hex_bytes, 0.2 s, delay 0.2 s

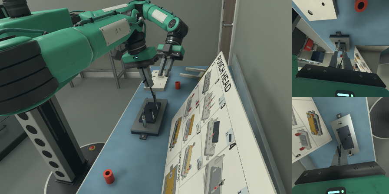R -28 305 565, 19 98 -10, -88 21 42, 4. L 33 333 691, -40 69 -60, 84 1 -54, 18. Base. Camera 454, -7 54 84, 99 13 0

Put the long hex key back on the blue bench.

7A87E27EE8806D93E1FFE800800800800800800D53800800800
